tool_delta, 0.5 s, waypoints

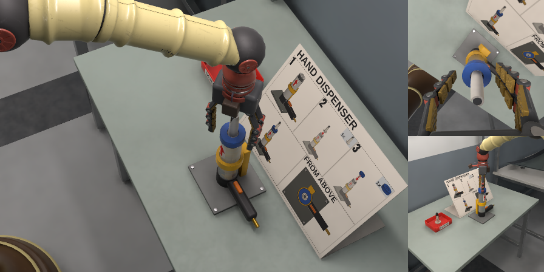R 89 1046 642, 0 100 -1, 93 0 -36, 82. Camera 2041, 2 86 52, 100 -2 0

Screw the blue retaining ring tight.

R500501381
